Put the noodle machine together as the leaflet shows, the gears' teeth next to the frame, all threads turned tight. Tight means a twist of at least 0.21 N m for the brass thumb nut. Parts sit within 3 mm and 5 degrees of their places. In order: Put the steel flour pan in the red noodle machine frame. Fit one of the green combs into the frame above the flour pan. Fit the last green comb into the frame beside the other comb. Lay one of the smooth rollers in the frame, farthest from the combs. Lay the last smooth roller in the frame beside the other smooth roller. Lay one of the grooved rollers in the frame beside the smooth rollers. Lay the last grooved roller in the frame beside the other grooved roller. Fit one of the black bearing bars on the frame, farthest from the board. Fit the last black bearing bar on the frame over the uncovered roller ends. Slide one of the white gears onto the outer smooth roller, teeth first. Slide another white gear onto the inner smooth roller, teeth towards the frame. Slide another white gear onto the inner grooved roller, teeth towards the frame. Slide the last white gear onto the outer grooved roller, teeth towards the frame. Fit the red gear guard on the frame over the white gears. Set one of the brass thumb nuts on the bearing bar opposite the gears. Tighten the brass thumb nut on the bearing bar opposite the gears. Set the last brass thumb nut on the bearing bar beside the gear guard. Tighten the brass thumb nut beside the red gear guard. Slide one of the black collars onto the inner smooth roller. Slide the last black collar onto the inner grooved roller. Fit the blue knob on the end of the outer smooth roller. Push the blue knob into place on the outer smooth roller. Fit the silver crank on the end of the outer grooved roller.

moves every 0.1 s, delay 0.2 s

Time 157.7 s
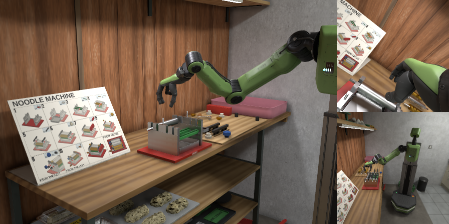C512 R498565595490599513423484562037t515521625i524572626m506573625r490540566e573556615

R501475499e499478499
R501474500e498477499
R500477500e499478500
R500478500e500478500
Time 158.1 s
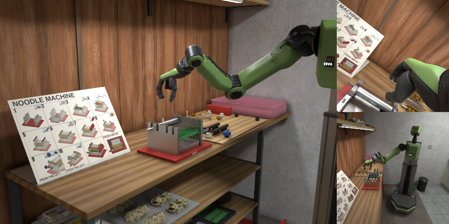C512 R498557595490599513423484562037t515521625i524572626m506573625r490540566e573550615

R500478500e500478500
R500478500e500478500
R500478500e500478500
R500479500e500479500
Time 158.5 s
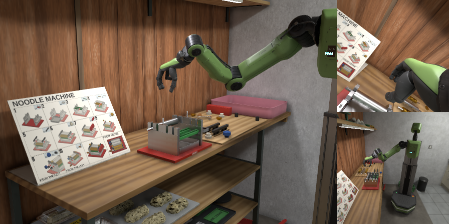C512 R498548595490599513423484562037t515521625i524572626m506573625r490540566e572540615

R500482500e501480500
R500488500e503484501
R501495499
hold
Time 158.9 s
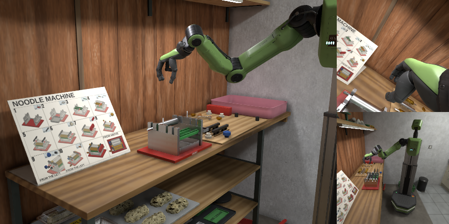C512 R498539595490599513424484562037t515521625i524572626m506573625r490540566e572531615

hold
R499499500
hold
B501500498
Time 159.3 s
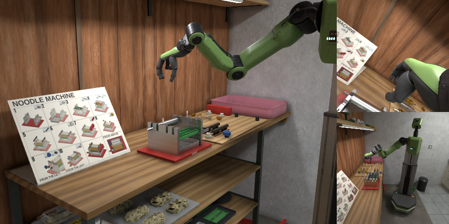C512 R498538595490599513423484562037t515521625i524572626m506573625r490540566e573529615

B505500487
B511500469
R499500501 B517499451
R499501501 B520499441
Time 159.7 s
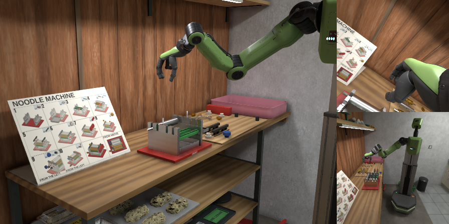C512 R498537597490599513424484563037t515521625i524572626m506573625r490540566e573529616

B521499440
B519499447
B514499461
B506500481
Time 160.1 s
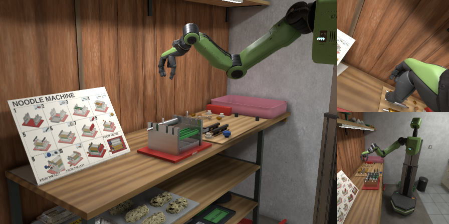C512 R499538620492599514435484574037t515521625i524572626m506573625r490540566e576529627

B501500491
R501499499 B499500485
R501499500 B500500470
B500500455
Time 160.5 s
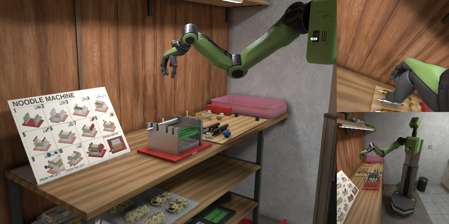C512 R501538631494599515441484579037t515521625i524572626m506573625r490540566e579529632

R500500502 B500500443
R501500501 B500500433
B500500427
R501499500 B500500425
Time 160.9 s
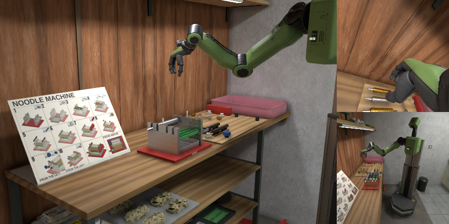C512 R510538646495599516449484584037t515521625i524572626m506573625r490540566e589529641

B500500425
R500500500500500500500 B500500428
B500500433
B500500442
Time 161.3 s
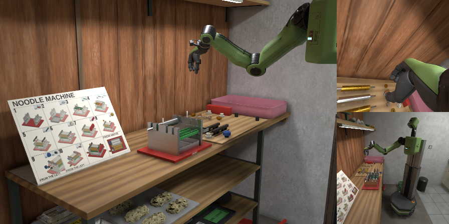C512 R537537680499599516471484594037t515521625i524572626m506573625r490540566e610529655

B500500453
B500500466
R499499499 B500500480
hold
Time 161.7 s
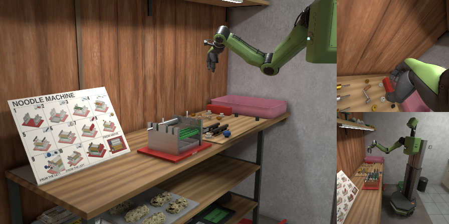C512 R561538700502599516488484598037t515521625i524572626m506573625r490540566e629529662

R499500498
hold
hold
hold
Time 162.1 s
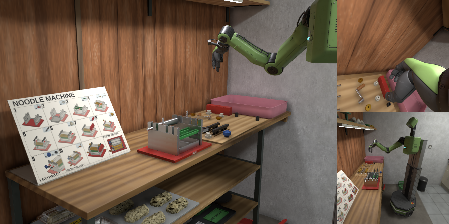C512 R566537703502599516491484598037t515521625i524572626m506573625r490540566e632529663

R489510499499494500500t500498500i500502500m500501500
R475521497498488499500m500502500
R463532494497482499500
R455538491498478500500
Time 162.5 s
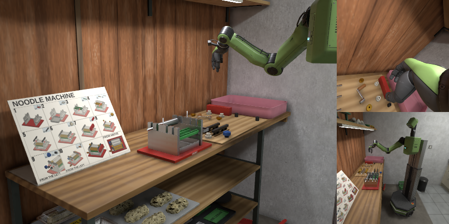C512 R564539703502599516488485598038t515520625i524573626m506573626r490540566e632530662

R449545484499475501500
R445549477500473502500
R446547472501473502500
R451542469502476503500
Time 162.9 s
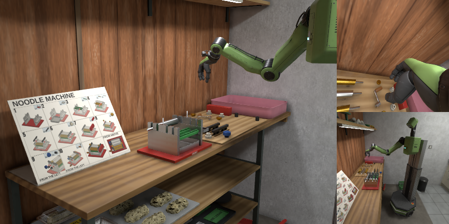C512 R546555699499599512459488590041t515519625i524574626m506575626r490540566e625536654

R459535470502480504500
R467528472502483504500
R475521476502487503500
R482515482502491503500
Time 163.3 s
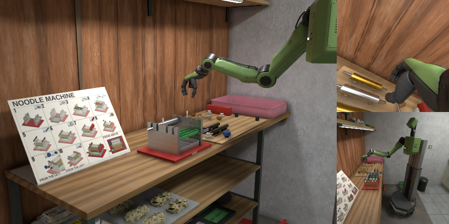C512 R526573687491599512431485571041t515519625i524574626m506575626r490540566e617542642

R490508490501495502500
hold
hold
R500500500
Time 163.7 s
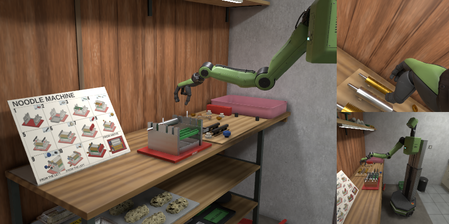C512 R518579680486598513423481560041t515519625i524574626m506575626r490540566e614544636

hold
hold
hold
R500515500
R500530501499499501500
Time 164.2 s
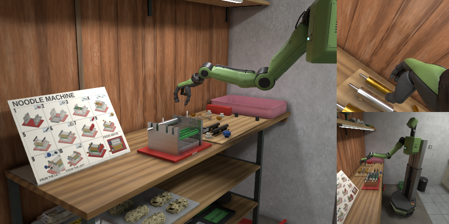C512 R518580679486598513422481560041t515519625i524574626m506575626r490540566e614544636

R500541502499499500500
R499541503499499500500
R499536502499499499500
R500528501499500499500
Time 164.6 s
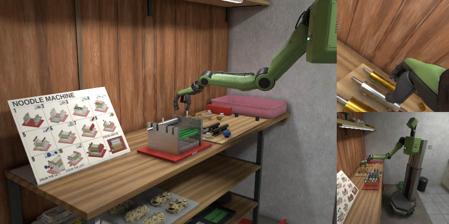C512 R518592680486598511421482559041t515519625i524574626m506575626r490540566e613544635

R500522501498500498500
R500519500498500498500
R499514500499500498500
R500510500
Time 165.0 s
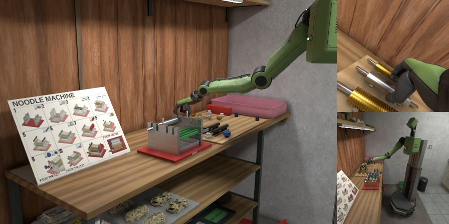C512 R517604680488599509421485559041t515519625i524574626m506575626r490540566e609542634

R500504500499500499500
hold
R501501500500500500500
Rt500505500i500494500m500495500
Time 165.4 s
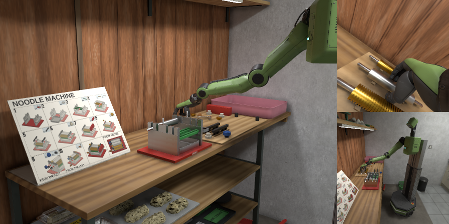C512 R517608680490599508421487559040t515519625i524574626m506575626r490540566e606540634

Rt500506500i500493500
Rt500506500i500493500m500495500
Rt500505500i500498500m500494500
Rt500504500i500499499m500495500
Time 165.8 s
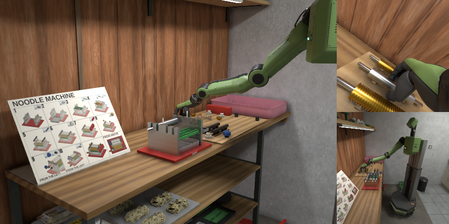C512 R518608680490599508421487559033t515523625i524570626m506571626r490540566e606540633

Rt500501499i500496499m500499499
Rt500507498i499493498m500497498r500500499
Rt501514496i499490498m500494497r500500497
Rt501517495i498489497m500492497
Rr500500497
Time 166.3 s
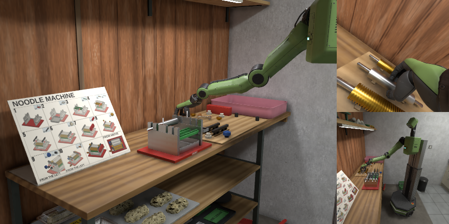C512 R517608680490599508421487559026t515527624i524568625m506568625r490540565e606540634

Rr500500497
hold
Rr500500497
hold
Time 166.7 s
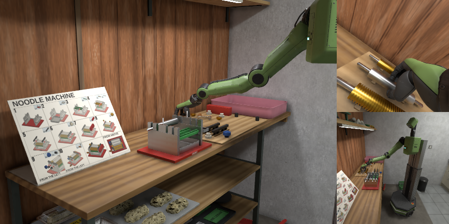C512 R518608680490599508421487559025t515528624i524567625m506568625r490540561e606540634

Rr500501497
hold
R500498500
Rr500501499
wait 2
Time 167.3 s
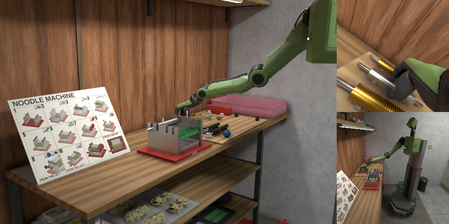C512 R518608680490599508421487559025t515527624i524567625m506567625r490542557e606540634

R500489500501500501500
R500478500502500503500
R500462499503500504500
R502450499503501504500
R506443505503503503500
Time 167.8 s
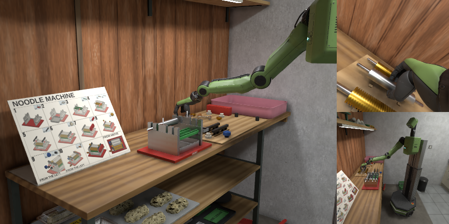C512 R517604681488599509421485559025t515527624i524567625m506567625r490542557e609542634

R513445514503506500500
R529460533502511498500
R544475550502516496500
R555482559503519495500
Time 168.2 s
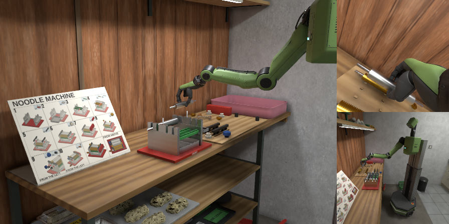C512 R520583683485598514424480562025t515527624i524567625m506567625r490542557e616544638

R559477560504521496500
R561471558505522497500
R561465554507522498500
R561458551508522499500
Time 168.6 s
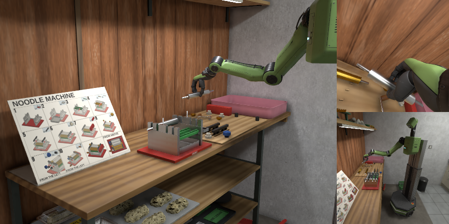C512 R545572710497598521445480581025t515527624i524567625m506567625r490542557e628539652

R560452547510522499500
R558445542511522500500t503517496i499490498r500501499
R556440537513522501500
R552435529515521503500
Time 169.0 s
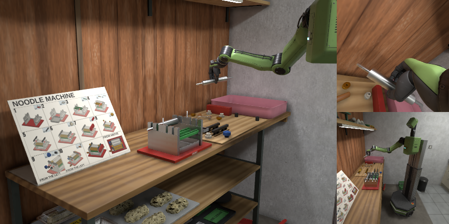C512 R567557729505595531469472591025t515527624i524567625m506567625r490542557e642529666

R548430524517520503500
R541430516518517504500
R534434509518515504500
R526442503516512504500
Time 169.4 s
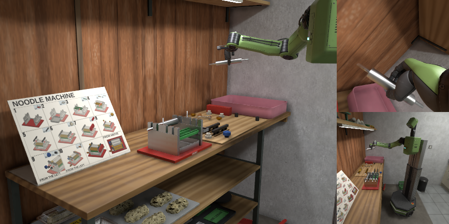C512 R589531743514587548499452588025t516526625i524566626m506567625r490543556e654511676

R519450500514510503500
R513460498511507503500
R509470497509505502500t501518494
R505483498505503501500
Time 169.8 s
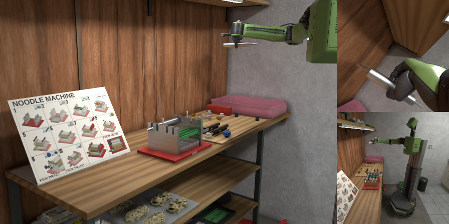C512 R601503747519573565518432571025t516526625i524566626m506566625r490543556e660493681

hold
hold
hold
hold
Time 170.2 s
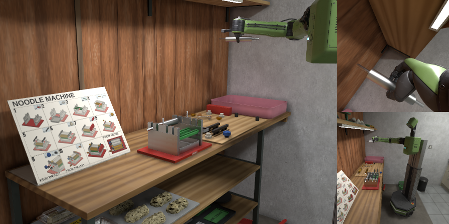C512 R603497746520570569522428566025t515526624i524566626m506566625r490543556e661487682

hold
R500499497
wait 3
B499500502
Rt503519495i499492498m499495499 B497500510
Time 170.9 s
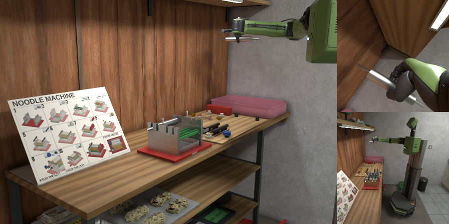C512 R603498746520570569522428566025t515526624i524566626m506566625r490543556e661487682

B493500522
B489500535
R500498497 B486499546
R500498497 B483499556
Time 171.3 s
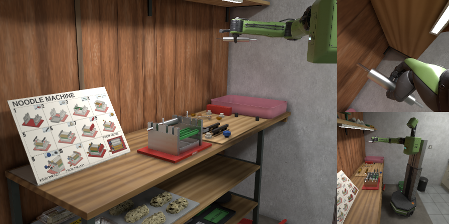C512 R597498743518570570519428567025t515526624i524566626m506567625r490543556e659487682

B480499563
B478499569
R500498498 B476498575
R500498498500499500500e500500500 B475498579
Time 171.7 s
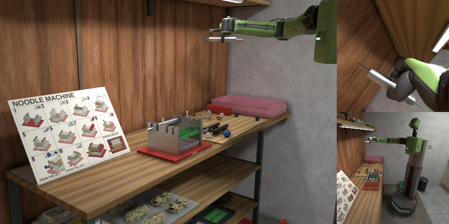C512 R577498731507570571509428569025t515526624i524566626m505566625r490543556e646487679

B474498580
B475498579
B475498578
B477498573
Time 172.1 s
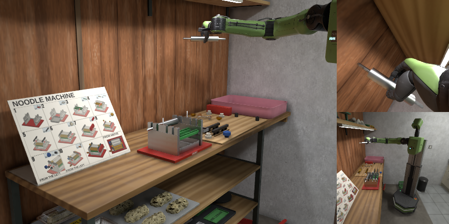C512 R545498702489570571491428569025t515526624i524566626m505566625r490543556e628487671

B479498567
B481499561
B483499553
R501498500 B486499543
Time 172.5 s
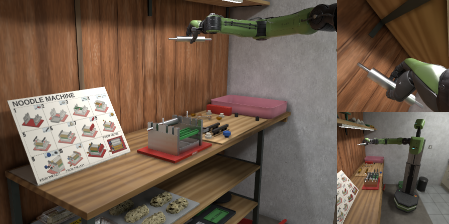C512 R528498677475570567478428566025t515526624i524566626m505566625r490543556e613487660

R501498500500500501500 B489499533
R501499500 B493499521
R501499500500500500500 B497500509
R500499501t501518495
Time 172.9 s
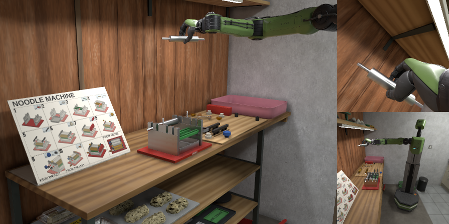C512 R518497656466569563469428562025t515526624i524566626m505566625r490543556e605487652

B500500502
R501499499500500500500 B499500504
B499500506
R502498499 B498500507
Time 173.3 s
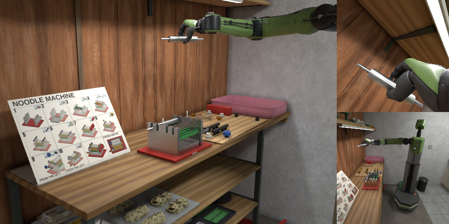C512 R517498655466569563469428562025t515526624i524566626m505567625r490543556e604487651

B497500509
B497500510
B497500511
B496500512
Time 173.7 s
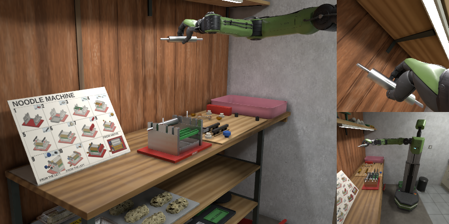C512 R516498651464569562467428561025t515526624i524566626m505567625r490543556e603487650

B495500514
B495500514
B495500515
B495500516
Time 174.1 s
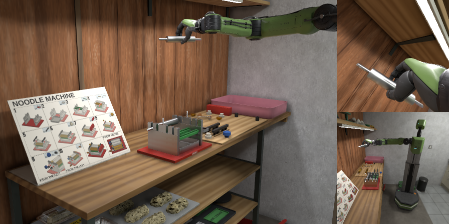C512 R515498646462569561465428560025t515526624i524566626m505567625r490543556e601487647

B495499517
B495499517
B495499517
B494499518
